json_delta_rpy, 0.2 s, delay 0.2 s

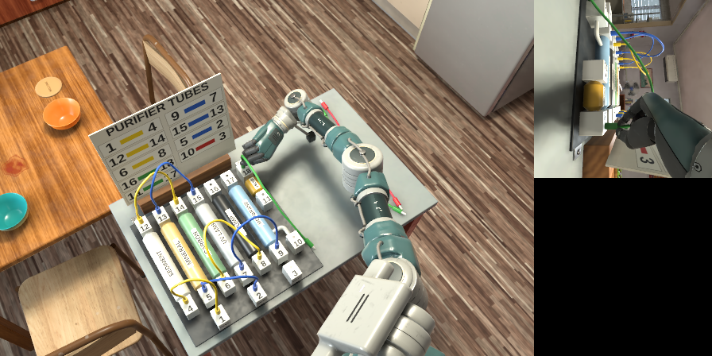R 568 -436 888, 65 45 -61, -36 89 27, 0, tips 14 39 124, 16 57 126, 6 44 71, -10 41 63, -22 40 57. Base. Camera 132 190 2092, 25 -43 -87, -87 -49 -1

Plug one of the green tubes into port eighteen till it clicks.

{"arm": {"position": {"x": -0.8, "y": -1.2, "z": 0.5}, "grip": 0.10, "thumb": {"thumb_x": 0.8, "thumb_y": 4.7, "thumb_z": 0.2}, "index": {"index_x": 0.3, "index_y": -3.6, "index_z": 0.4}, "middle": {"middle_x": 0.0, "middle_y": 0.0, "middle_z": -1.0}, "ring": {"ring_x": 0.0, "ring_y": 0.0, "ring_z": 0.9}}}
